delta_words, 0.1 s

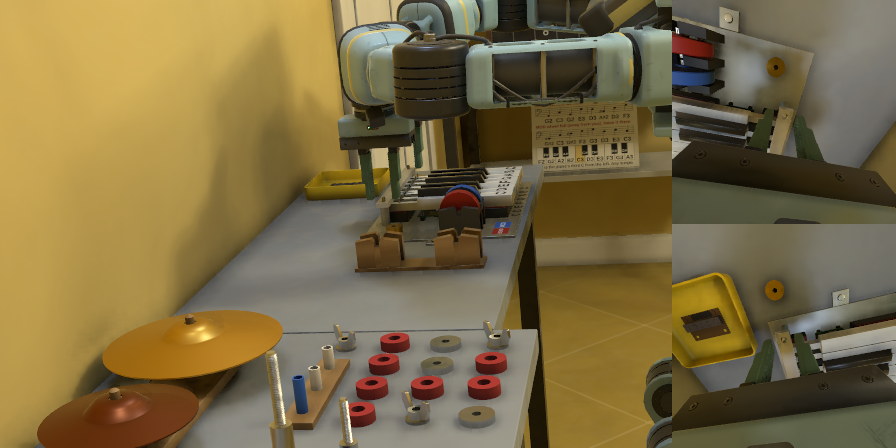R 77 415 1912, -1 100 0, 97 1 -25, 30. L 27 413 1706, 0 100 0, -97 0 24, 30. Base. Camera 468, -3 26 97, 99 11 0

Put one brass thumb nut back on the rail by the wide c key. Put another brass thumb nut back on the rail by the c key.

R right 3 up 21 away 7 ccw 5 L right 1 up 22 near 7 ccw 9 B500500500
